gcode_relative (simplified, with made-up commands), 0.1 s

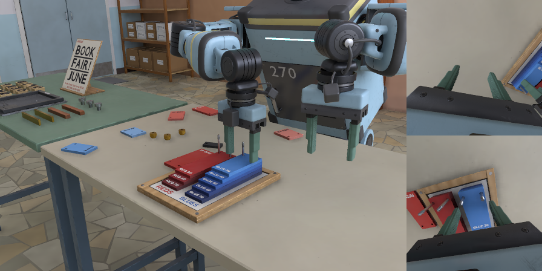R 509 87 73, 0 -1 -100, 10 99 -1, 66. L 519 312 136, 1 0 -100, 13 -99 0, 66. Base. Camera 1211 630 434, -68 -65 -33, -68 74 -5

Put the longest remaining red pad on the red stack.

T1 G91 G1 X4.2 Y-15.5 Z6.9 A0.0 B0.0 C-7.1 S65.9
T2 G91 G1 X0.0 Y-3.3 Z0.0 A0.0 B0.0 C0.0 S69.0
